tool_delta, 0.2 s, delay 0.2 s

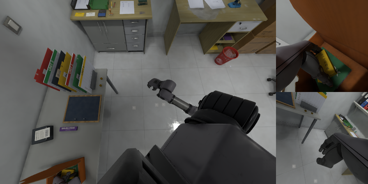R 120 763 290, 0 100 0, -73 0 69, 20, tips 15 29 124, 22 65 125, 5 64 125, -12 65 122, -32 66 110. L -542 870 -374, -2 100 0, 100 2 0, 96, tips 15 10 124, 26 -103 125, 5 -103 126, -16 -104 122, -39 -100 104. Base. Camera 901, 0 95 32, 100 0 0

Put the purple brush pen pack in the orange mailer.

R500500500500500500499i500500500m500500500r500500500l500500500 L498498436500500500489t500492501i499509501m500505499r501507500l500502501 B500500500
